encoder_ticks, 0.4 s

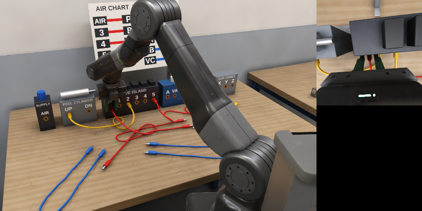R joints -42 55 65 -8 46 28, 618 385 64, 25 9 -97, 32 -95 0, 28. Torso joints 478. Base. Camera -433 259 642, 88 -6 -48, -6 -100 2
1571,2674,2783,1959,2577,2364,28,478,0,0,2048

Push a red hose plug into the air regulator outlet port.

1568,2573,2841,2034,2607,2103,28,478,0,0,2048
